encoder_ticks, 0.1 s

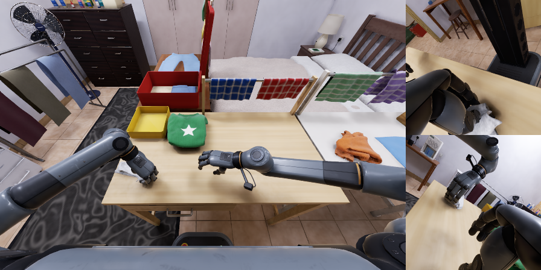R joints 41 71 -81 118 -49 8 103, 396 -25 851, 10 35 -93, 29 88 37, 49, tips 16 14 123, 27 80 125, 6 80 125, -16 80 121. L joints 8 66 -26 123 90 -84 -77, 372 247 813, 4 12 -99, 48 87 13, 0, tips 18 -44 120, 25 -60 125, 6 -59 124, -13 -54 121. Torso joints 649. Base. Head 0 50. Camera 127 0 1399, 64 0 -77, 0 -100 0
2513,2860,1126,3387,1488,2141,3222,49,16,14,123,27,80,125,6,80,125,-16,80,121,2134,2794,1757,3452,3070,1092,1171,0,18,-44,120,25,-60,125,6,-59,124,-13,-54,121,649,0,0,2048,2048,2617

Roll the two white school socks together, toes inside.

2513,2860,1126,3387,1488,2140,3222,50,16,15,123,26,80,125,6,80,125,-15,79,121,2117,2796,1815,3413,3176,1079,1117,0,21,-67,108,23,-40,116,6,-49,120,-13,-53,121,649,0,0,2048,2048,2617
